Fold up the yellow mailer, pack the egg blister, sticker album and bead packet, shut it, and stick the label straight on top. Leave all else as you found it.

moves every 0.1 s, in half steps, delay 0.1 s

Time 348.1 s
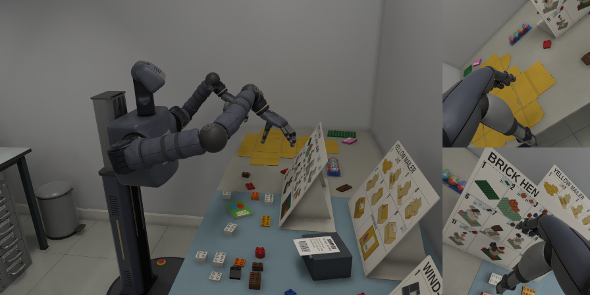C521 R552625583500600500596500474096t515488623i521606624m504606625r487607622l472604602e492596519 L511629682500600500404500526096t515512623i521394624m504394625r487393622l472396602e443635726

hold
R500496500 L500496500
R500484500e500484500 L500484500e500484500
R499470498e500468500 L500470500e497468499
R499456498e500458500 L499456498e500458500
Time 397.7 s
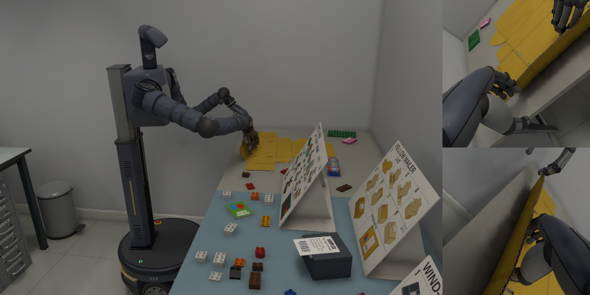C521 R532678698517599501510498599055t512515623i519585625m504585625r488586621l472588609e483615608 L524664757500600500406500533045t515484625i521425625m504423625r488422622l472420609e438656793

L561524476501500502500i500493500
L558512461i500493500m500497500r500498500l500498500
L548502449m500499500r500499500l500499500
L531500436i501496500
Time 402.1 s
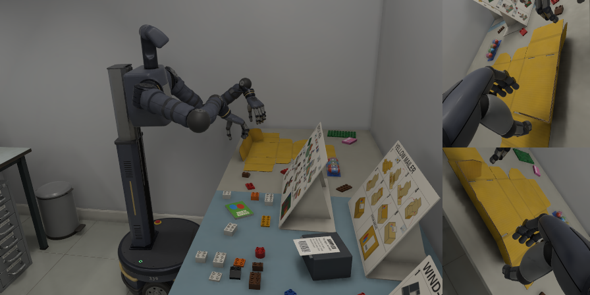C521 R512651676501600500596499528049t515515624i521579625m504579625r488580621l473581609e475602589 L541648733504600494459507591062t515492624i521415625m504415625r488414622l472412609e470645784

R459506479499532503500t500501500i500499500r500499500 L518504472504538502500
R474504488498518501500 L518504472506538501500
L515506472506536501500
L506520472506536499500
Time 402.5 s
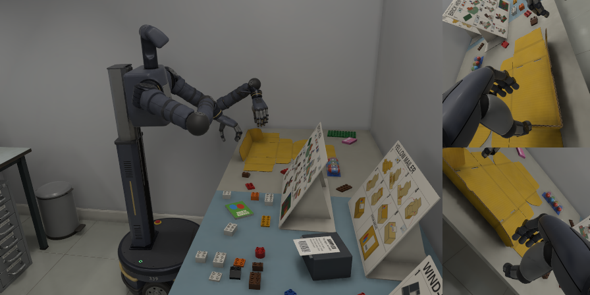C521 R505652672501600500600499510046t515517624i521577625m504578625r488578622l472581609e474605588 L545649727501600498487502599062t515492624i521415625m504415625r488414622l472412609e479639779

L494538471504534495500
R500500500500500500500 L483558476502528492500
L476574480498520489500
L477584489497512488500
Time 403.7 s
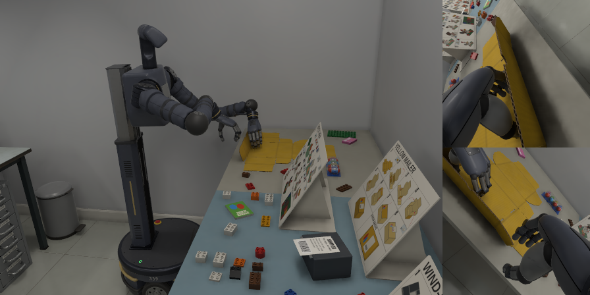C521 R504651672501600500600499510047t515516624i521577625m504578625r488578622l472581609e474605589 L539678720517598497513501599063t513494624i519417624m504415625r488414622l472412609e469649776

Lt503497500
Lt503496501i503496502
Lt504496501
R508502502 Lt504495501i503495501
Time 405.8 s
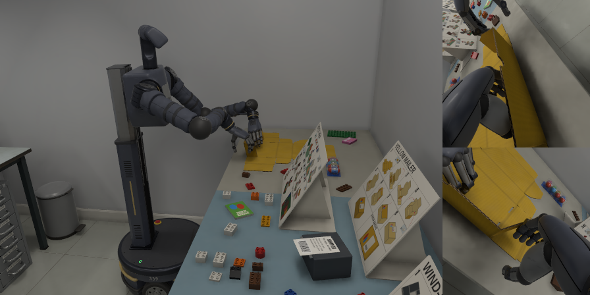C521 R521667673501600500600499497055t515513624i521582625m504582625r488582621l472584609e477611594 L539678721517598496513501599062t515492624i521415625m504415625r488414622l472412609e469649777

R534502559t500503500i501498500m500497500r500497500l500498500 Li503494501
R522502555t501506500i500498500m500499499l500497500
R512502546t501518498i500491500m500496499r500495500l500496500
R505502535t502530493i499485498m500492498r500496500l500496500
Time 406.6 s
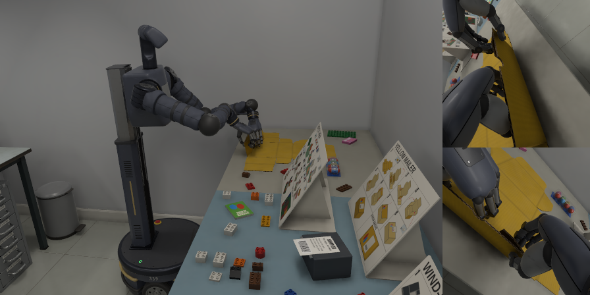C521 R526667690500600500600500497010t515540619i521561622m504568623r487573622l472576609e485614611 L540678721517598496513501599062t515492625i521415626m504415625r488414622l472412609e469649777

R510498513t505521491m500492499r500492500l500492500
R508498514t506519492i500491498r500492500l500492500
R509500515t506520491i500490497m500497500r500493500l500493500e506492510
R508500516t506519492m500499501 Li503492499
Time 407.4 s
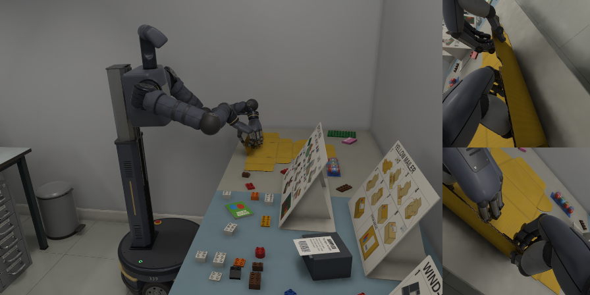C521 R526667691500600499600499496003t513541621i520560623m504557622r487561622l472563609e486613613 L540678720517599497513501599063t515493624i521415625m504415625r488414622l472412609e470649777

R508502509t501501500i501500500m500501500
R509502506t501500499i501501499m500502500r500502500l500502500 Lt504495500
R510502501t501502499i501499499m500501500r500501500l500501500 Lt504495500i503492501
R509502495t501502499i501500500m500502501r500502500l500502500
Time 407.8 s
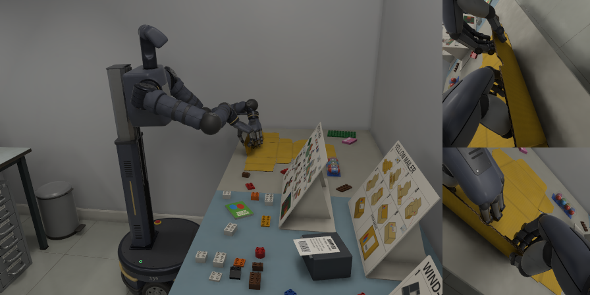C521 R526667692501600500600499497007t512538622i520562623m504558622r487562622l472564609e486613613 L540678721517598497513501599062t515491624i521414625m504415625r488414622l472412609e469649777

R506500491t501500499i501503500m500504500r500504500l500504500 L494540501t504498501i503492501m500498500r500498500l500498500
R506494491t501489501i500512502m500510502r500510500l500510500 L497522499
R508484490i500510502m500506502r500505500l500505500 L501500494t505500501i503490500m500497500r500497500l500498499
R504456491t501484502i500514501m500509502r500507500l501507500 L501490483503504508500t505503500i503489499m500497500r500497500l500497499
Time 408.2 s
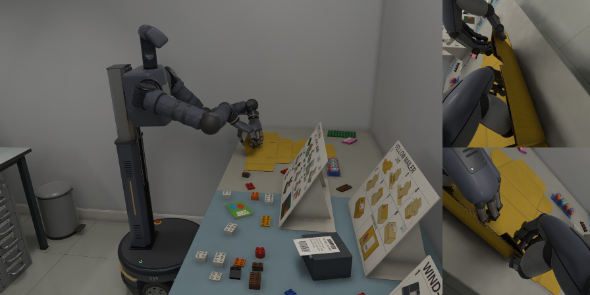C521 R527666691500600500600500497021t514531622i521569624m504565623r487569622l472571609e486613612 L540678721516599497513501599063t515490625i522412626m504413625r488413622l473412609e469649777

R498428489501498497500t501491501i500511500r500503500l501503500 L501482471503506512500t503505500i501494499m500497500r500496500l500495498
R490430476499492491500t501490501i500511500m500508501r500506500l501506500e497462464 L496482467504504514500t497507500i498502500m500496500r500496500l499494498
R482456459499484484500t501496501i500503500m500506501e481470443 L495490465504504514500t496506499r500496500
R482480448499480479500t500495501m500507501r500506500l500506500 L497494464502506515500t496506499i498502500m500495500r500496500l499495498
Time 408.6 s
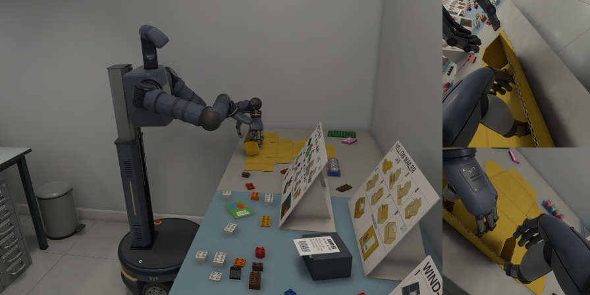C521 R526653687505600500600495501045t515518624i521583625m504573625r487575622l473577609e486607608 L539675715507600499516500599075t518496625i523404625m504409625r488408622l473408608e475646772

R481492443499480479500t500496500i500497500m500506500r500505500l500505500 L497496464502506515500t498505500i499499500m500496500r500496500l500496498
R481498446499482479500t500496500i500499500m500505500r500505500l500505500 L490512473502506511500
R480500449500484481500 L488528484501504506500
R484506458500490486500t500495500i500503500m500505500r500505500l500504500 L490536495
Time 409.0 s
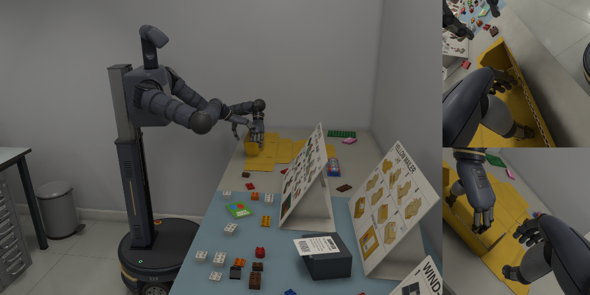C521 R523651675521598501597479515053t515513624i521581625m504580625r487581622l473583609e477605592 L537676709498600500521500598083t515502625i521404625m504405625r487404622l473406608e479644766

R487514468501498490500t500497500i500502500m500503500r500503500 L496534498501500502500
R492524476501506494500t500494500i500505500m500506500r500506500l500503500 L498540501
R497532483502514499500t500498500i500502500m500502500r500502500l500502500e492516495 L499552503m500497502
R503538489501518502500t500494500i500506500m500506500r500506500l500503499e503518508 L499554506
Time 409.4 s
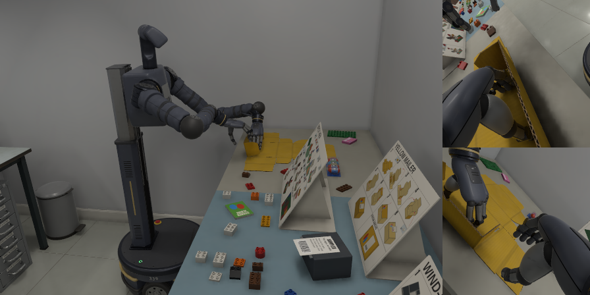C521 R520653668528596502595472515062t515508624i521585625m504585625r487586622l472587609e469607584 L536678707498600500521501598084t515505624i521405625m504408624r487404622l473407608e478644765

R505540492502520503500t500497500i500503500m500502500r500502500l500503499 Lt500496500m500494502
R506540491502520503500t500493500i500507500m500507500r500507500l500507498 Lm500493502
R505536492502518503500 Lt500495501i499499500m500492503
R506524494502512503500 Lt499494501i499499500m499492503
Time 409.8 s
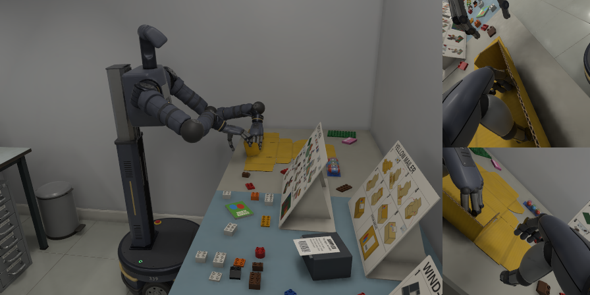C521 R519661666527596500596473501073t515503625i521591625m504591625r487592622l472593608e470612586 L537678707499600499521501598084t516505624i522405625m505408624r487404622l473407608e478644765

R508512497 Lm499491503
Lt499493501m499490503
Lm499489503
Lt499492501
Lm499488503
R509506499 L499554506m499488503
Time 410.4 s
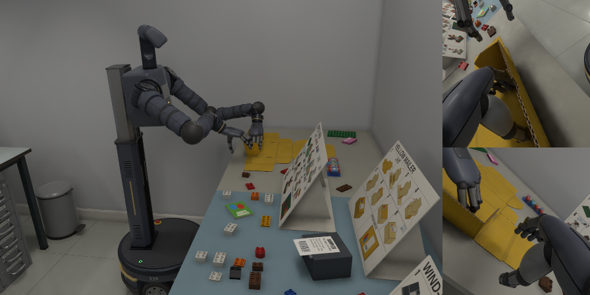C521 R518662666526597499596474497078t515500624i521593625m504593625r487594622l472595607e470614587 L537678707499600499521501598084t515504624i521404625m504407624r487404622l473407608e478645765

R511506498 Lt499492502m498487503
R511506498 Lt499492502m498487503
hold
Lt499492501m498486502
Lt499492501
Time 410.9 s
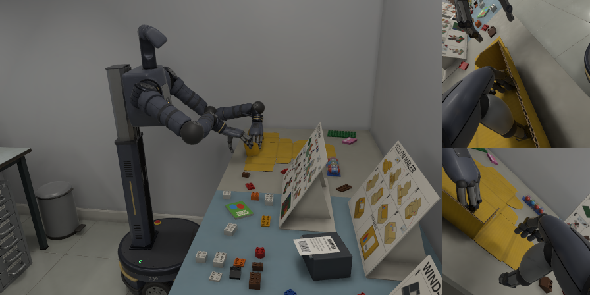C521 R519663666526597499596474497078t515500624i521593625m504593625r487594622l472595607e469614587 L537678708499600499521502598083t515503625i521404625m504406625r487404622l473406607e478645765

Re494510499
Re479538501 Lm498486501
Re467562504 Lm498485501
Re460570508 Lt498492500
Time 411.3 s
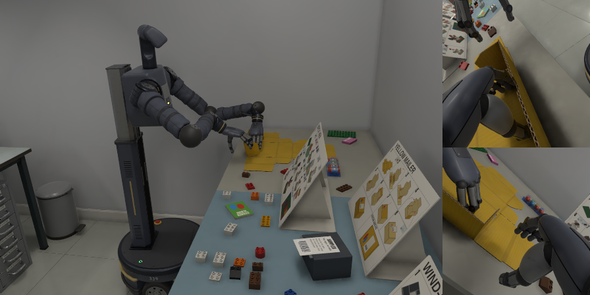C521 R519663666526597499597474497078t515500624i521593625m504593625r487594622l472595607e468617587 L537678708499600499521501598083t515503625i521404625m504406625r487404622l473406607e478644765

R509506499500500500500e459572514
Re458570519 Lm497485501
Re456568525 Lm497485501
Re454566528
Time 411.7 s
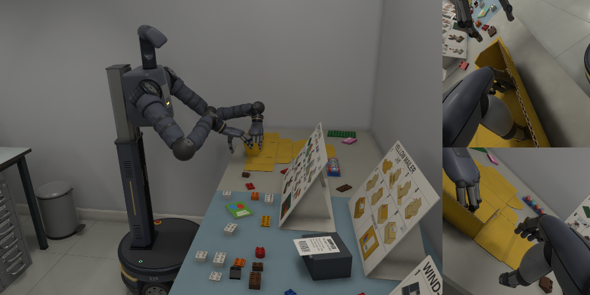C521 R519662666526597499597474497078t515500624i521593625m504593625r487594622l472595607e459632590 L537678708499600499521502598083t515502624i521404625m504405625r487404622l473406607e478645765

R509506499e454568536 Lt499492501
Re453566541 Lm497485501
Re450564548
Re449560555 Lt499492502
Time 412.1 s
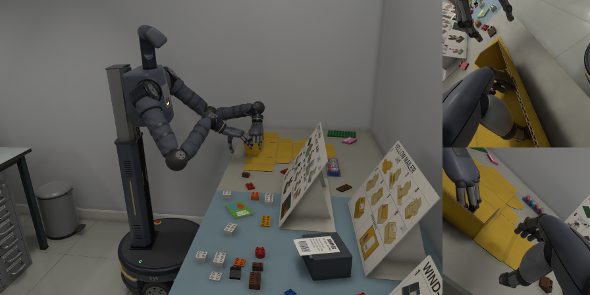C521 R519663666526597499597474497078t515500624i521593625m504593625r487594622l472595607e449647597 L537678708499600499521502598083t515502624i521404625m504405625r487404622l473406607e478645765

Re449558562 Lm497484501
Re449554569
Re458540561
hold
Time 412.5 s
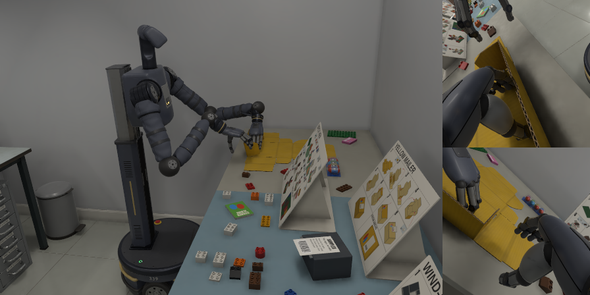C521 R519663666526597499597474497078t515500624i521593625m504593625r487594622l472595607e438659610 L537678708499600499521501598082t515502625i521404625m504405625r487404622l473406607e478645765

hold
Lm498484500
Rt500499500i499501500m500498500 Lt499493500m498483500
Rt500496500i498504500m500484496r500492500l500497501
Rt500492500i496509500m501464482r501470490l502478503
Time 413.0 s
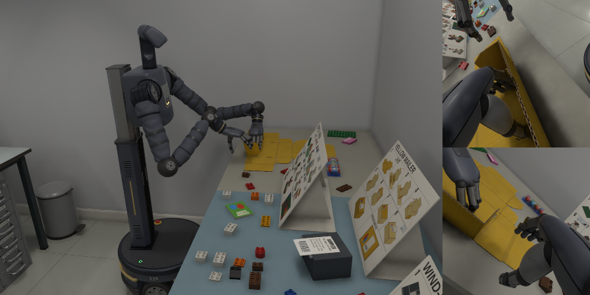C521 R519663666526596499596474497078t515500624i521593625m504593625r487594622l472595607e436661614 L537678708499600499521501598082t515502625i521404625m504405625r487404622l473405607e478644765

Rt500490499i495510499m502455459r502451468l506452490 Lt499494501
Rt500492498i496507498m502469456r503457449l507447464
Rm502487469r502477460l503469452
Rl501492464
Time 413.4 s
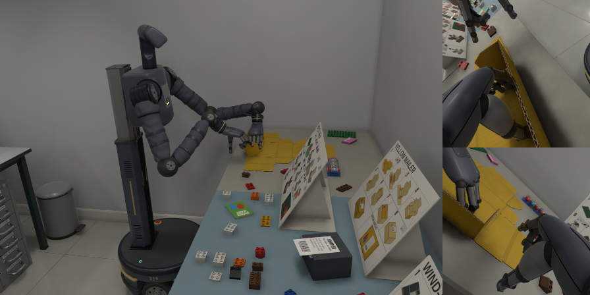C521 R519663666526596499596474497070t515490624i516604624m505546588r489545591l478547597e436661614 L537678708499600499521501598083t515502624i521404625m504405625r487404622l473405607e478645765

Rm500499496l500501487 Lm497483500
Rr500500495l501501496
Rt500502501i500502499r500501495
R510510496501502502500l500500498 Lt499495501
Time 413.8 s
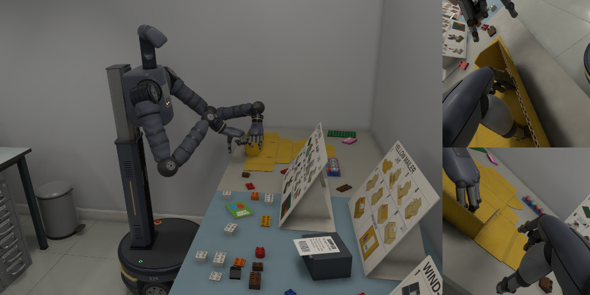C521 R519663666526596499596474497069t515488623i515601625m506544575r490539570l479538562e436661614 L537678708499600499521501598082t515502625i521404625m504405625r487404622l473405607e478644765

R512512497499504503500t501505502i500499500l500500499
R515514498499504503500i500501500
R515514498499504503500t500505501i500501500
R512516497501504502500t500505501i500501500 Lt499495500
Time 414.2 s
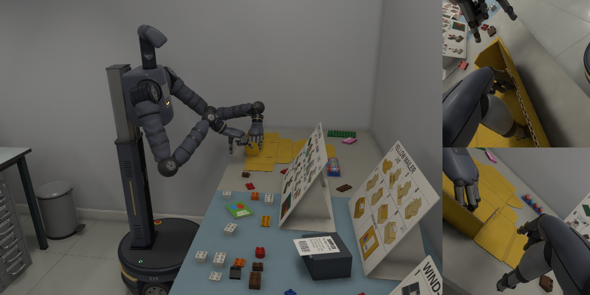C521 R519664666526597498596474495063t515492624i515597626m506544575r490540566l479539560e436661615 L537678708499600499521501598082t515502625i521404625m504405625r487404622l473405607e478644765

R512514497501504502500t500517502i500486502m500500497r500500498l500500498
R514514496500504504500t500503499i500498499m500500499r501500500l501500500
R514514496500504504500t500500499i500501499m500500501r500500501l501500500
R515514498501506502500t500496498i500504498m500500502r500500501l500500501 Lt499495501
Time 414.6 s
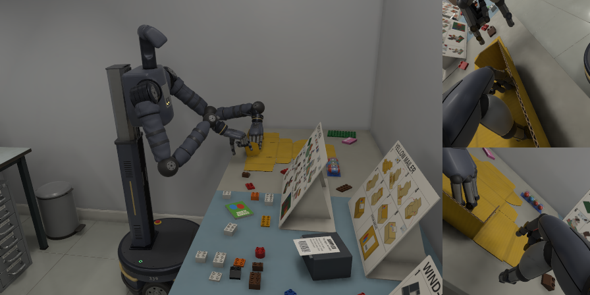C521 R520665666524597498597475492047t515504626i515590627m506544573r490540565l479539559e436662616 L537678708499600499521501598083t515502624i521404625m504405625r487404622l473405607e478645765

R513514499501506502500t500502499i500498499m500500501
R513514499499504503500 Lt499496501
R512514497499504503500t500505497i500495497 Lm497482500
R514514496499504503500t500507496i500493497
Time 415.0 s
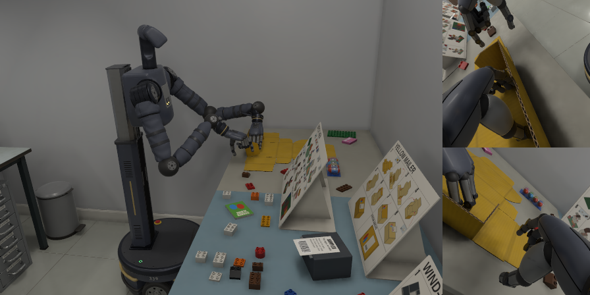C521 R521667665524597497596476488050t515503624i515592625m506544575r490540566l479539560e436662618 L537678708499600499521501598083t515502624i521404625m504405625r487404622l473405607e478645765

R512514497501504502500t501514500i501486501m500500498r500500498l500500498
R512514497501504502500t500499500i500500499m501500500r499500500l501500500
R512516497500504504500t500499495i500499492m501500500
R515516498500504504500t499497493i499503492m500500501r500500501l500500501
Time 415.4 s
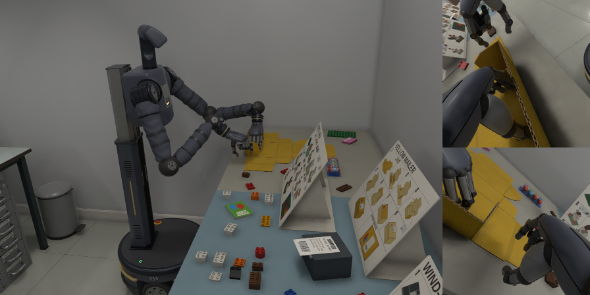C521 R522669665523597497596477485035t516513623i516582624m506544573r490540565l479539559e436662619 L537678708499600499521501598083t515502624i521404625m504405625r487404622l473405607e478644765

R515516498501506502500t499502491i499499492
R515522498501506502500t500504491i500497492
R517530497t501505492i501495493
R520542495499502503500t500503498i500497499
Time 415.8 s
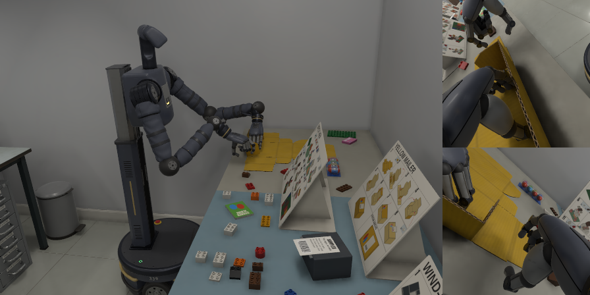C521 R523672665521598496596478481036t515512613i515582613m506544574r490540566l478539560e436663620 L537678708499600499521501598083t515502624i521404625m504405625r487404622l473405607e478644765

R523552495t500511497i501490499m500500498r500500498l501500498 Lt499497501
R523548495t500502499i500498499m500500499r500501500l501500500
R523536495t501510497i502490496m500500498r500500498l500500499
R525520494t501496499i500504498m500500501r500500501l500500501 Lt499497500
